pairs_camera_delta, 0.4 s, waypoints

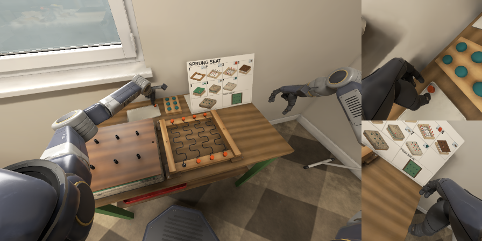R 468 -72 633, 0 64 76, -25 -74 62, 72, tips 15 3 125, 23 90 126, 6 91 126, -10 40 66, -21 39 60. L -170 -121 835, 1 64 77, 5 77 -64, 14, tips 15 -26 124, 15 -67 125, 7 -44 74, -9 -40 66, -21 -39 60. Base. Head 11 50. Camera 610, 0 -64 -77

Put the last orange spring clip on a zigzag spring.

R: position x=+1 y=+0 z=+0 rotation rx=-0.1 ry=+0.0 rz=+0.0 grip=+1 thumb thumb_x=+0 thumb_y=+0 thumb_z=+0 index index_x=+0 index_y=+0 index_z=+0 middle middle_x=+0 middle_y=+0 middle_z=+0 ring ring_x=+0 ring_y=+0 ring_z=-1 little little_x=+0 little_y=+0 little_z=+0 | L: position x=+11 y=-2 z=+2 grip=+1 thumb thumb_x=+0 thumb_y=+0 thumb_z=+0 index index_x=+0 index_y=+0 index_z=+0 middle middle_x=+0 middle_y=+0 middle_z=+0 little little_x=+0 little_y=+0 little_z=+0 | base forward=-4 left=+8 turn_left=+0.0
